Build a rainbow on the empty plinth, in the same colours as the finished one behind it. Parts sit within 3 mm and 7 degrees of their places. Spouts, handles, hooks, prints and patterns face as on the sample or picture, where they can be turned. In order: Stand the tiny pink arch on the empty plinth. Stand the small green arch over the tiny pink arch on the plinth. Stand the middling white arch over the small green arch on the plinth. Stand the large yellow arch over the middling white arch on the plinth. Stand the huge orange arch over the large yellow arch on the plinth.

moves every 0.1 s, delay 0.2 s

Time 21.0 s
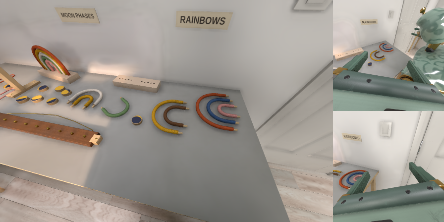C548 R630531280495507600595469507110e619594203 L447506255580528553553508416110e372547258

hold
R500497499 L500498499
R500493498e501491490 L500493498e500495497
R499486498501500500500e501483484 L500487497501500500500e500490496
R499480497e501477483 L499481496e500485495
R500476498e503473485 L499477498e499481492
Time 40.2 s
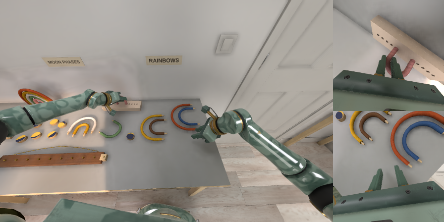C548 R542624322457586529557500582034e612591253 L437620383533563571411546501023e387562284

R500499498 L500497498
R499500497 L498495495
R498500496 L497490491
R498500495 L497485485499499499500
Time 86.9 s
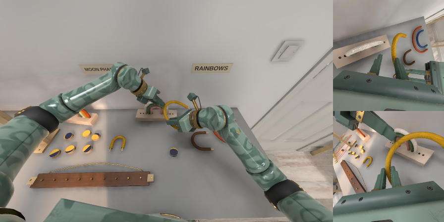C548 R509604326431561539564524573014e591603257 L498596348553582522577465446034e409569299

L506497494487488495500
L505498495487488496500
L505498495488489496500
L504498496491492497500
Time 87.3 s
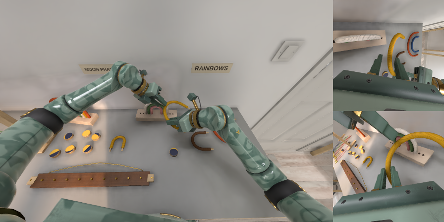C548 R509604326431561539564524573014e591603257 L500596345556581515581450469034e411571299

L503499496494495498500
L501499498
hold
hold
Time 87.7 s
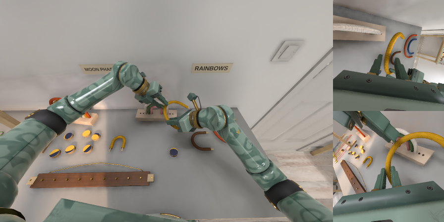C548 R509604326431561539564524573014e591603257 L501595344558581512581444484034e412572299

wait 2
L501503499501499500500
L502506499502499500500
L504509499502499500500
L505510500
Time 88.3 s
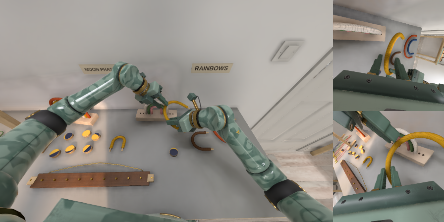C548 R509604326431561539564524573014e591603257 L502596344558581513582444484034e412573299

L505508501
L504505501
hold
hold
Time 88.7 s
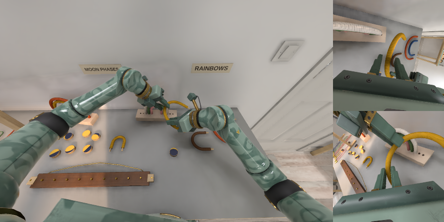C548 R509604326431561539564524573014e591603257 L503600344558581514582445484034e413575298

L500500499500500500466
hold
hold
hold
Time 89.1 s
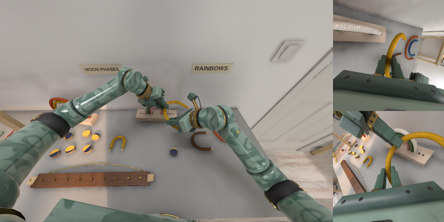C548 R509604326431561539564524573014e591603257 L504600344558581514582445484014e414575298

hold
hold
R500499500500500500512
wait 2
L500499500
R501499498
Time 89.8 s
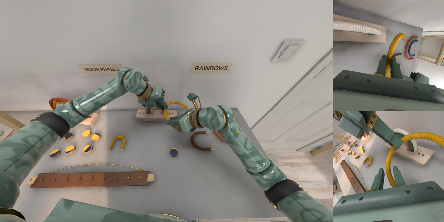C548 R509604326431561539564524573026e591602257 L504600344558581514582445484014e414575298

R504496497
R509492494 L499499500502501501500
R515487491 L498498501505504502500
R521488490500500499500 L497498502508507503500
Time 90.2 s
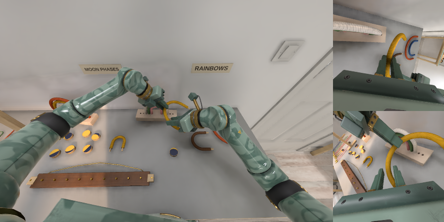C548 R510603325431561539564524573026e592602257 L504600344557581514582445483014e414575298

R527493492499501498500 L496498503511510504500
R534502496498503495500 L495498504513512505500
R540513501498504492500e523493487 L494497504514513506500
R545522504497505491500e523494485 L494497504514513506500
